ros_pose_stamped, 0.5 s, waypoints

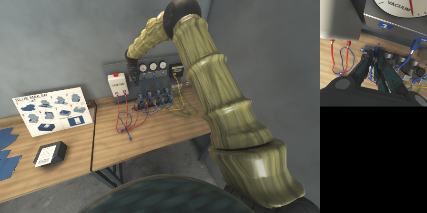R 955 -67 256, 13 1 -99, 3 -100 0, 13. Base. Head -17 44. Camera 129 -24 759, 69 -21 -69, -29 -96 0
pose: {position: {x: 0.9551, y: -0.0666, z: 0.2564}, orientation: {x: -0.998, y: -0.017, z: -0.063, w: 0.002}}
gripper: {position: 0.0131}
base: {forward: 0.0000, left: 0.0000, turn_left: 0.000}
head: {pan: -0.295, tilt: 0.767}

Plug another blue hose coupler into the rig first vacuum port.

pose: {position: {x: 0.9541, y: -0.0676, z: 0.2560}, orientation: {x: -0.998, y: -0.017, z: -0.063, w: 0.002}}
gripper: {position: 0.0001}
base: {forward: -0.0001, left: 0.0000, turn_left: 0.000}
head: {pan: -0.294, tilt: 0.767}
